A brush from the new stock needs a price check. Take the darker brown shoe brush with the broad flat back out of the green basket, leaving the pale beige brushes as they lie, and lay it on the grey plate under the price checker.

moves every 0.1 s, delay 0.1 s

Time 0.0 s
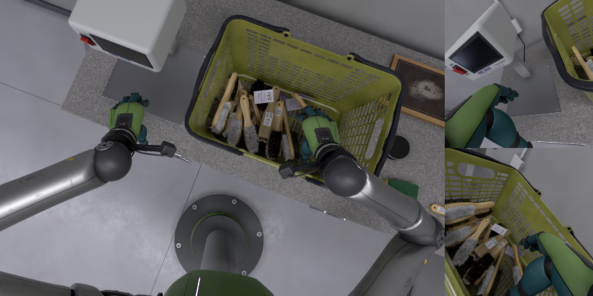C584 R552685276500600501494499600096t515488623i521606624m504606625r487607622l472604602e620680218 L452683285500600501507501400096t515512623i521394624m504394625r487393622l472396602e384606217

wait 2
Li501500500r500511501l500502501
Li502500500m501500500r500542494l502524507
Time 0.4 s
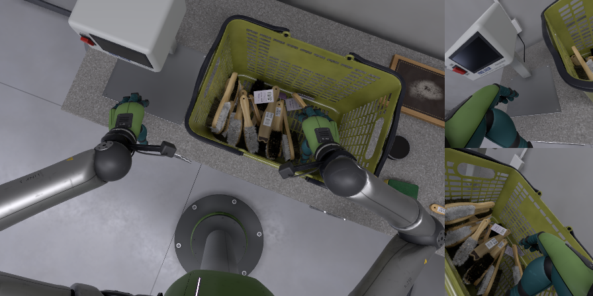C584 R552685276500600501494499600096t515488623i521606624m504606625r487607622l472604602e620680218 L452683285500600501507501400096t515512623i521394624m504394625r487394622l472396602e384606217

Li502500500m502500500r502563467l506554496
Lr503548448l507560467
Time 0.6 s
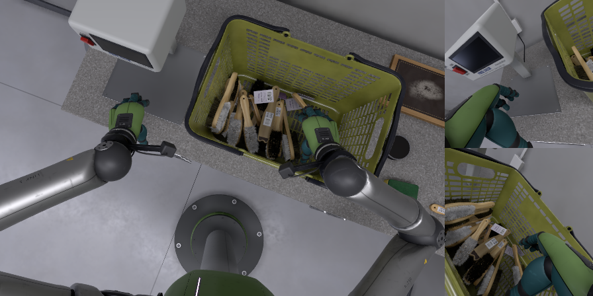C584 R552685276500600501494499600096t515488623i521606624m504606625r487607622l472604602e620680218 L452683285500600501507501400096t515512623i522395624m504394625r487412622l472404606e384606217

Ll504536455
Ll501509467
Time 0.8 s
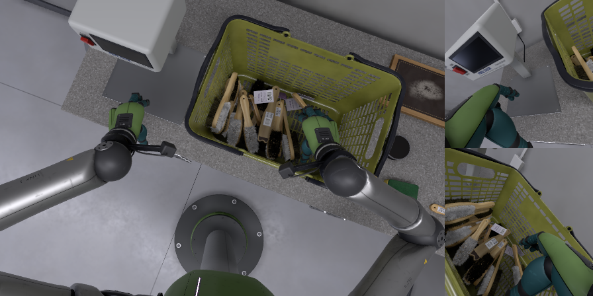C584 R552685276500600501494499600096t515488623i521606624m504606625r487607622l472604602e620680218 L452683285500600501507501400096t515512623i523395624m506394625r489458588l478453595e384606217

Ll500499488
Li500502501r500500495l501499494
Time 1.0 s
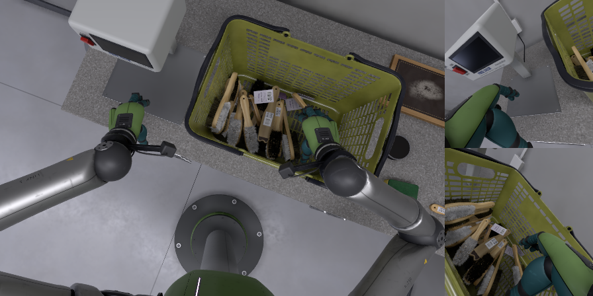C584 R552685276500600501494499600096t515488623i521606624m504606625r487607622l472604602e620680218 L452683285500600501507501400096t515512623i523394624m506394625r490460570l478462564e384606217

R503491497 L494500500502502501500t500494501i500509501m500506500
R507478493500501500500e505485501 L484500499505505501500t500489501i500514501m500512500
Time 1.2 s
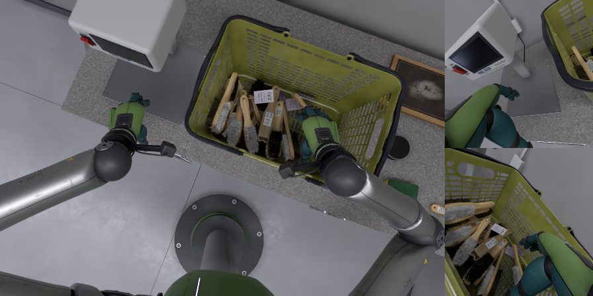C584 R552685276500600501494499600096t515488623i521606624m504606625r487607622l472604602e620680218 L451683285500600501506501400096t515512623i523396625m506394625r490460568l479461561e384606217

R512466490500502500500e512468497 L474500498508508502500t500489501i501512500m500512500
R516459487499503500500e517457492 L467500498510511503500t500488500i501510500m500512500
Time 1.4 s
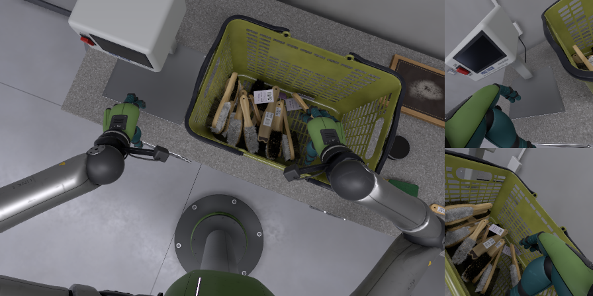C584 R554679274500600501494499600096t515488623i521606624m504606625r487607622l472604602e621677218 L447683285499600506502506400084t515504624i523407626m506403625r490460566l479461559e380609214

R519463487499503500500e517461488 L468500498509511503500t500488500i500511500m500512500
R518472489500502500500e515470484 L473501498508508503500t500488500i500505500m500512500
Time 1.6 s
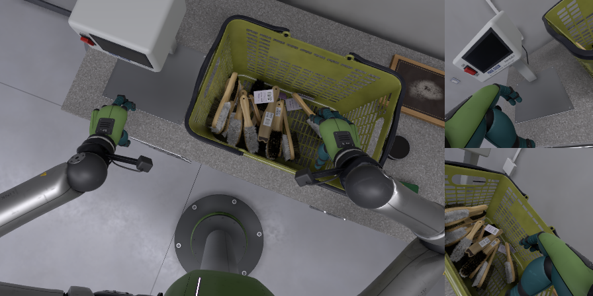C584 R557672272500600501496499600096t515488623i521606624m504606625r487607622l472604602e625668216 L441683285497599512495512401074t515499624i524411626m506408625r490460566l479461559e371618207

R519478491500502500500e513479485 L476501499508507503500t500495500i500504500m500505500
R519480491499503500500 L479500500507507502500t500496500i500503500m500504500
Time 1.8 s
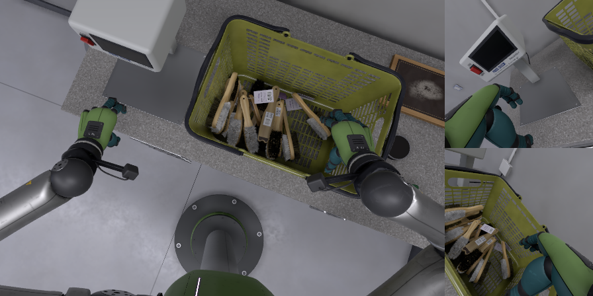C584 R562664269500600501498499600096t515488623i521606624m504606625r487607622l472604602e629661213 L433683284496598519487519403057t515489624i524417626m506418625r490460566l479461559e365629201

R518485492499503500500 L484500500506506501500t500497500e492604493
R518490493500502500500 L488501500505504501500t501485498i499507499m500508498r500499498l500499498e504597499
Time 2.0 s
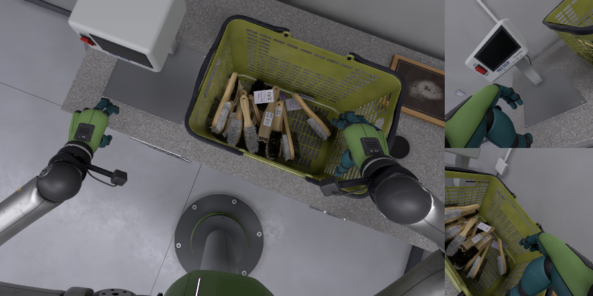C584 R566660267500600500501500600096t515488623i521606624m504606625r487607622l472604602e631658210 L429683285496597525482523405054t515488624i524419626m506419625r490460566l479461559e360647196

R519493493500502500500 L488501499504503501500t500498500i500502500m500502500r500499500l500499500e510568496
R519492493500502500500 L487501499503503501500t500503500i500499500m500498500r500500501l500500501
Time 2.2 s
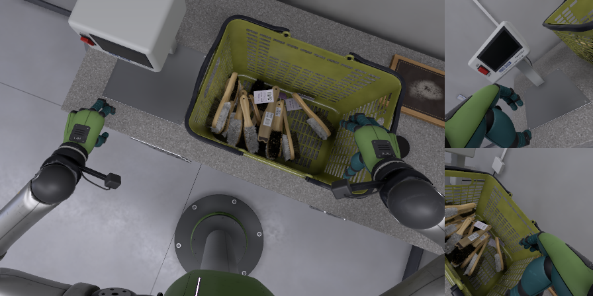C584 R569659266500600500502500600096t515488623i521606624m504606625r487607622l472604602e633657207 L427683285497596527479526406047t515483624i523422625m506422625r490460565l479461559e361670196

R522493493500503500500 L487501500504502499500
R534494490500504500500 L491501500504500496500i500498500
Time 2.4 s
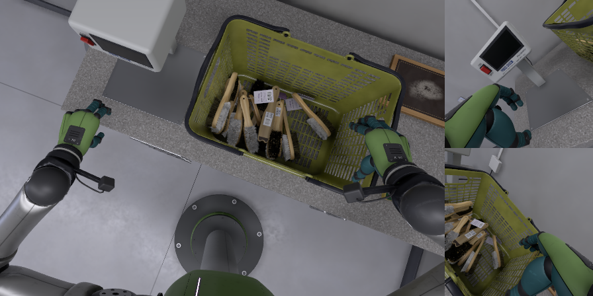C584 R574657264500600500504500600096t515488623i521606624m504606625r487607622l472604602e634657204 L424683285498595530476529407048t515484624i523422625m506421625r490460566l479461559e363680195

R545496486500506500500 L497502500503498494500
R550498486500506500500 L507502501501494492500
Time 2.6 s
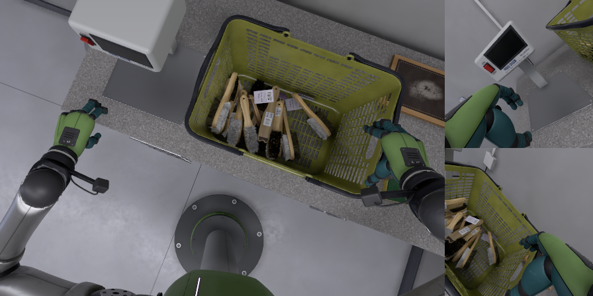C584 R583656261500600500508500600096t515488623i521606624m504606625r487607622l472604602e637657198 L422684285501594533478533408051t515486624i523421625m506420625r490460566l479461560e365687192

R548500487499506500500 L517501503499491490500
R544500488500506499500 L524500503497489488500
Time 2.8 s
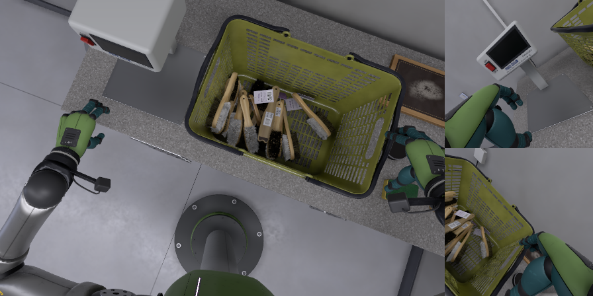C584 R594655258500600500512500599096t515488623i521606624m504606625r487607622l472604602e641657188 L425684285506594534485534407051t515486624i523420625m506420625r490460566l479461560e366689192

R536500490500505499500 L526499503495489488500
R525500493 L524496503495491492500
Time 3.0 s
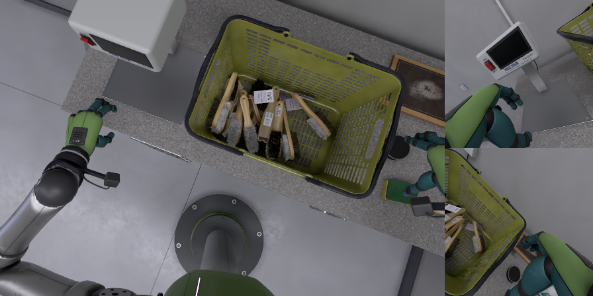C584 R603655256500600500517500599096t515488623i521606624m504606625r487607622l472604602e643656179 L431684286512594532496532405051t515486624i523420625m506420625r490460566l479461560e365686196

R516500496500502500500 L522494504495492494500e503483531
R512500497 L520493503495492495500e512500535
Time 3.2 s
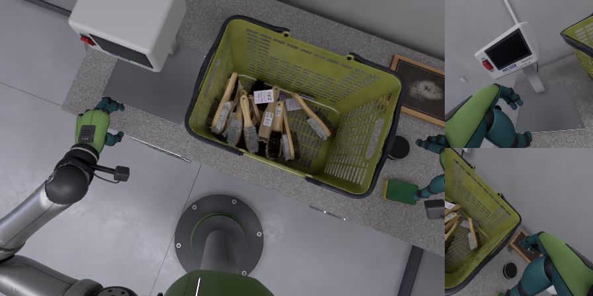C584 R607655254500600500518500598096t515488623i521606624m504606625r487607622l472604602e644656174 L436683286515594529504529404051t515486624i523420625m506420625r490460566l479461560e365680202

R509500498500501500500 L522490504495493496500
L527484505494494498500
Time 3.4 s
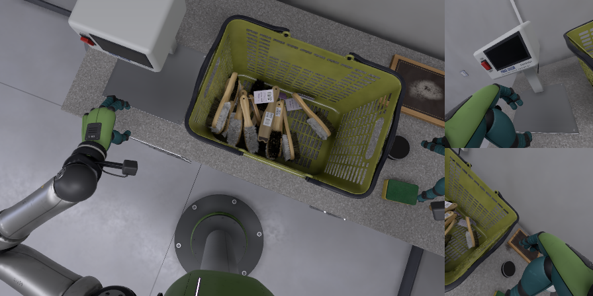C584 R610655254500600500519500598096t515488623i521606624m504606625r487607622l472604602e644656171 L440681287517595527511525404051t515486624i523420625m506420625r490460566l479461560e367680209

R501500500 L530480506493494500500
L529477506492494502500
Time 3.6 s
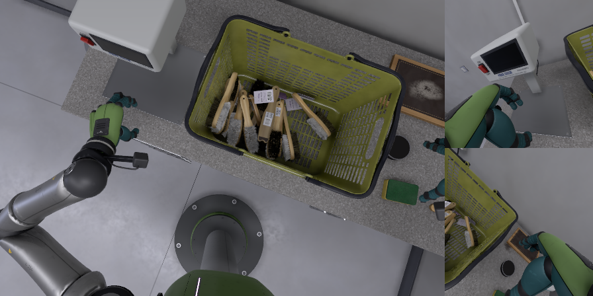C584 R610655254500600500520500598096t515488623i521606624m504606625r487607622l472604602e644656171 L447678288517596523516520403051t515486624i523420625m506420625r490460566l479461560e374684221

L528475506492495503500
L528474505492496504500e531464543
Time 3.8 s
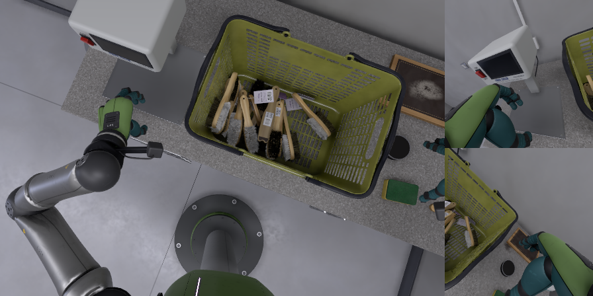C584 R610655253500600500520500598096t515488623i521606624m504606625r487607622l472604602e644656171 L453673289514597518520514403051t515486624i523420625m506420625r490460566l479461560e384683234

L528475505492496504500e516441531
L527475505492495504500e513432522
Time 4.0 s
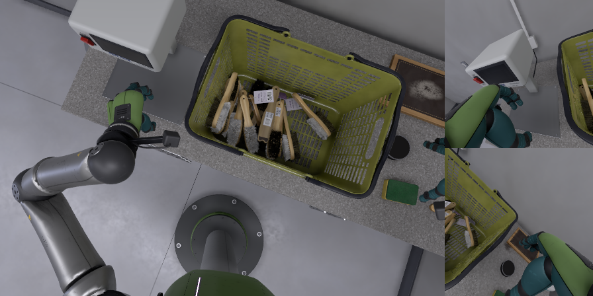C584 R610655254500600500520500598096t515488623i521606624m504606625r487607622l472604602e644656171 L459667290511599512523509403051t515486624i523420625m506420625r490460566l479461560e391677244

L530475506492495504500e518433518
L537476506492493504500e529432517
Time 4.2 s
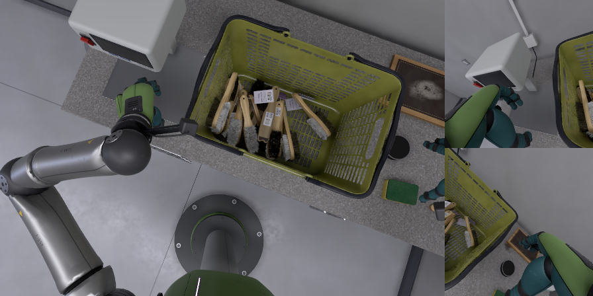C584 R610655253500600500520500598096t515488623i521606624m504606625r487607622l472604602e644656171 L465662291507600506527504404051t515486624i523420625m506420625r490460566l479461560e394662250

L543478506492489503500e540433515
L547484505493486502500e548441512
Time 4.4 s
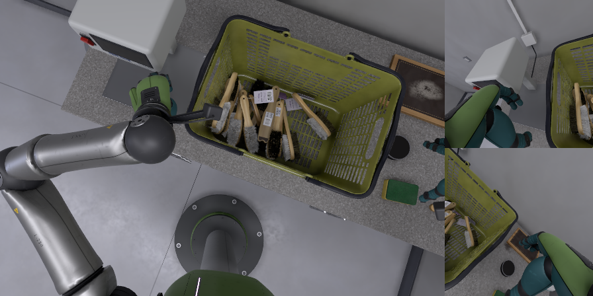C584 R610655253500600500520500598096t515488623i521606624m504606625r487607622l472604602e644656171 L473657292504600500533499405051t515486624i523420625m506420625r490460566l479461560e400647254

L550491504494484501500e553451510
L549498503496483500500e553464507
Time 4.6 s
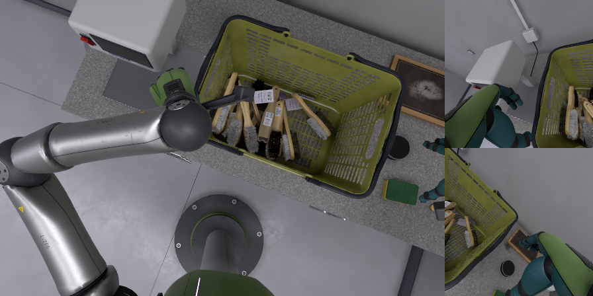C584 R610655253500600500520500598096t515488623i521606624m504606625r487607622l472604602e644656171 L484654293503600495543494410051t515486624i523420625m506420625r490460566l479461560e411634256

L547503502497483499500e552472504
L546506501498483499500e552474500
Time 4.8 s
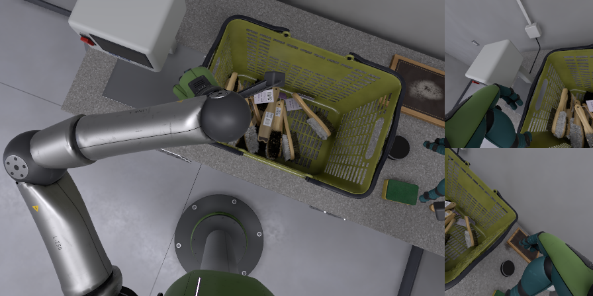C584 R610655253500600500520500598096t515488623i521606624m504606625r487607622l472604602e644656171 L492654293504600493552492415051t515486624i523420625m506420625r490460566l479461560e423625258

L545508501498482499500e553474495
L544512501498482499500e554477492
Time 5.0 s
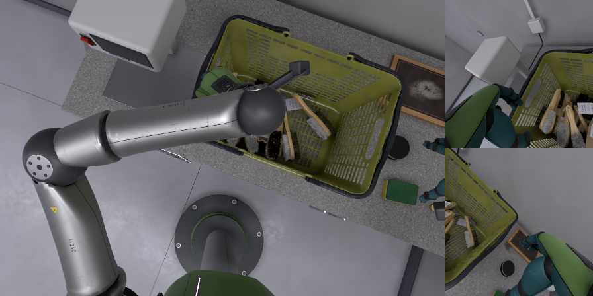C584 R610655254500600500520500598096t515488623i521606624m504606625r487607622l472604602e644656171 L505655293506599491566490425051t515486624i523420625m506420625r490460566l479461560e434620258

L542518501498483499500e553483490
L539526501499482499500e551494492
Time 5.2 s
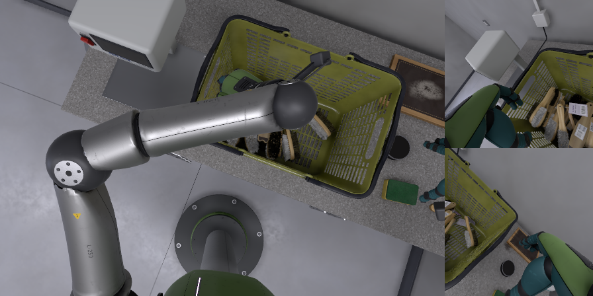C584 R610655253500600500520500598096t515488623i521606624m504606625r487607622l472604602e644656171 L514658294507599491575488435051t515486624i523420625m506420625r490460566l479461560e446614256

L536533500500482499500e545514501
L530540500501485499500e535531508
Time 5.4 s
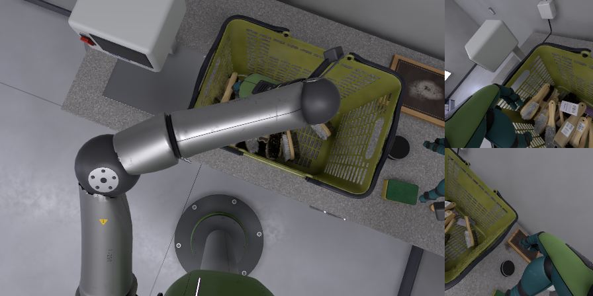C584 R610655253500600500520500598096t515488623i521606624m504606625r487607622l472604602e644656171 L523664294509599491583488446051t515486624i523420625m506420625r490460566l479461560e458613254

L525545499501487499500e527539511
L521548499501487498500e522541510
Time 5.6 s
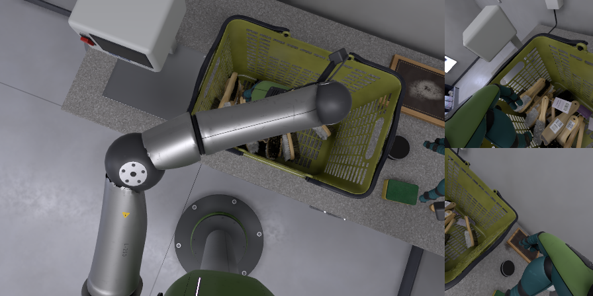C584 R610655254500600500520500598096t515488623i521606624m504606625r487607622l472604602e644656171 L529674294510599493589487456051t515486624i523420625m506420625r490460566l479461560e466619256

L519549499501488498500
L514546499501490499500
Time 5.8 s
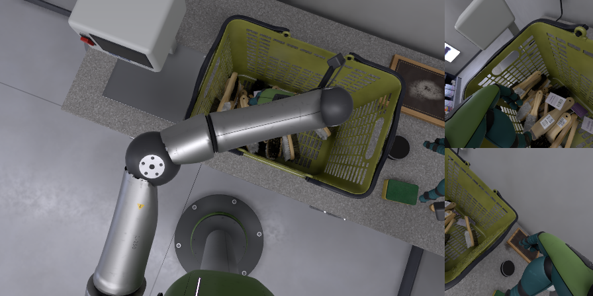C584 R610655253500600500520500598096t515488623i521606624m504606625r487607622l472604602e644656171 L534684294512599494593486465051t515486624i523420625m506420625r490460566l479461560e471628258

L509541499501493499500e510533504
L504534500501496499500e504530505
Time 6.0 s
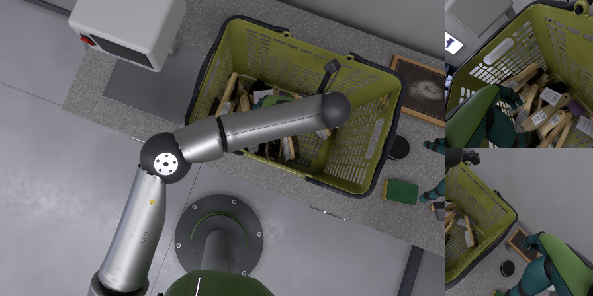C584 R610655254500600500520500598096t515488623i521606624m504606625r487607622l472604602e644656171 L536692294513599496594486470051t515486624i523420625m506420625r490460566l479461560e475635259

L501527500500497500500
L500515499
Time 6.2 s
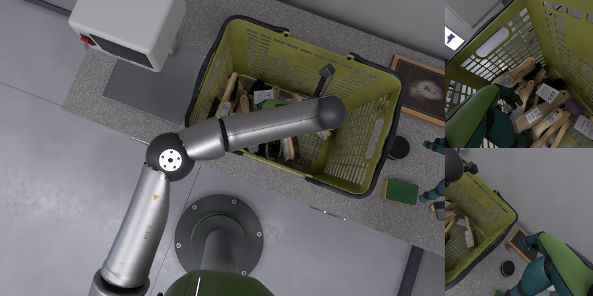C584 R610655254500600500520500598096t515488623i521606624m504606625r487607622l472604602e644656171 L537701294513599497595486474051t515486624i523420625m506420625r490460566l479461560e476642260

L500505499
hold
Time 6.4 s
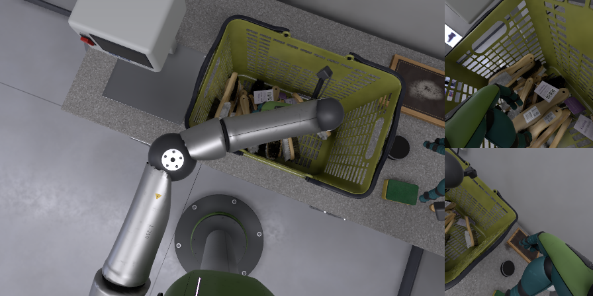C584 R610655254500600500520500598096t515488623i521606624m504606625r487607622l472604602e644656171 L537704293513599497596486475051t515486624i523420625m506420625r490460566l479461560e476644260

hold
hold
L500500500e501490498
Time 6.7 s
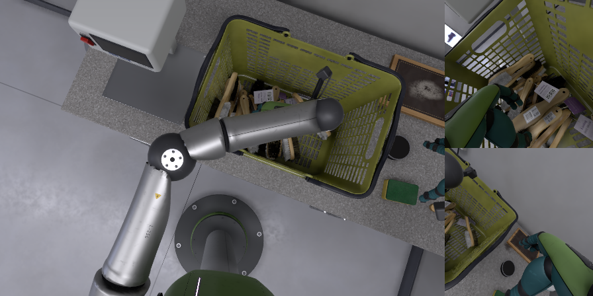C584 R610655253500600500520500598096t515488623i521606624m504606625r487607622l472604602e644656171 L537704293513599497596486474051t515486624i523420625m506420625r490460566l479461560e476645260

Le504479495
L500500500e506475493
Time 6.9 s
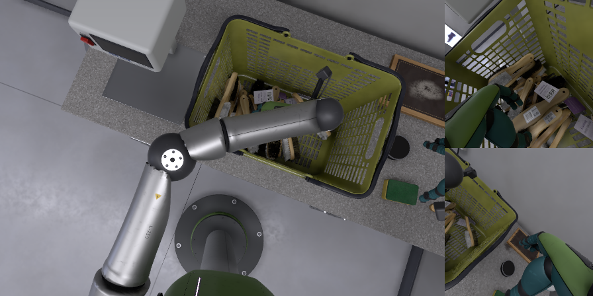C584 R610655253500600500520500598096t515488623i521606624m504606625r487607622l472604602e644656171 L537704293513599497596486474051t515486624i523420625m506420625r490460566l479461560e477643260

Le507476492
Le509477490
